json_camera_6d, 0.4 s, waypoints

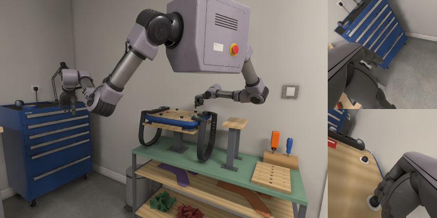R 259 -16 1432, -24 88 41, -47 -48 74, 0, tips 21 44 80, 20 46 124, 5 43 75, -11 40 66, -27 38 60. L -519 15 1012, -2 99 17, 56 15 -81, 96, tips 15 12 123, 26 -105 124, 5 -106 125, -16 -106 122, -40 -102 103. Base. Camera 1263, 2 -99 -17
{"right": {"position": [0.259, -0.016, 1.432], "rotation": [-0.846, 0.018, -0.532, -0.475, -0.479, 0.739], "gripper": 0.000, "thumb": [0.021, 0.044, 0.080], "index": [0.020, 0.046, 0.124], "middle": [0.005, 0.043, 0.075], "ring": [-0.011, 0.040, 0.066], "little": [-0.027, 0.038, 0.060]}, "left": {"position": [-0.519, 0.015, 1.012], "rotation": [0.828, -0.080, 0.556, 0.561, 0.153, -0.814], "gripper": 0.096, "thumb": [0.015, 0.012, 0.123], "index": [0.026, -0.105, 0.124], "middle": [0.005, -0.106, 0.125], "ring": [-0.016, -0.106, 0.122], "little": [-0.040, -0.102, 0.103]}, "base": [0.000, 0.000, 0.000]}

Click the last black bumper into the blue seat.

{"right": {"position": [0.251, -0.029, 1.363], "rotation": [-0.846, 0.017, -0.534, -0.476, -0.478, 0.738], "gripper": 0.000, "thumb": [0.021, 0.044, 0.080], "index": [0.020, 0.048, 0.125], "middle": [0.005, 0.043, 0.075], "ring": [-0.011, 0.040, 0.066], "little": [-0.027, 0.038, 0.060]}, "left": {"position": [-0.518, 0.015, 1.012], "rotation": [0.828, -0.080, 0.556, 0.561, 0.153, -0.814], "gripper": 0.096, "thumb": [0.015, 0.012, 0.123], "index": [0.026, -0.105, 0.124], "middle": [0.005, -0.106, 0.125], "ring": [-0.016, -0.106, 0.122], "little": [-0.040, -0.102, 0.103]}, "base": [0.000, 0.000, 0.000]}
